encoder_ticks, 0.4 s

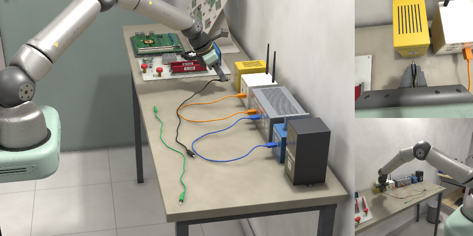R joints -41 55 -18 70 -2 31 35, 711 332 54, 50 0 -87, 0 -100 0, 11. Torso joints 531. Base. Camera 269 -1555 893, 13 88 -46, 99 -15 -2
1584,2676,1839,2840,2031,2401,2441,11,531,0,0,2048

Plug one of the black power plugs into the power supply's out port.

1600,2691,1846,2808,2032,2413,2430,0,531,0,0,2048
